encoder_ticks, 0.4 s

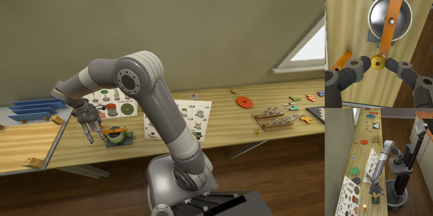R joints -27 32 28 91 -37 73 -140, 453 429 226, 0 -1 -100, -100 2 0, 22, tips 0 -25 175, 30 94 177, 0 20 178, -30 101 174. Torso joints 861. Base. Head -16 52. Camera 13 137 825, 60 -17 -78, -28 -96 0
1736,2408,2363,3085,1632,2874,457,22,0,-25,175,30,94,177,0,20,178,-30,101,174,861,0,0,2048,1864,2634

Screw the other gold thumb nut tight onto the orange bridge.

1726,2417,2374,3080,1625,2868,437,7,0,-17,173,30,94,177,0,6,172,-30,100,174,861,0,0,2048,1865,2634
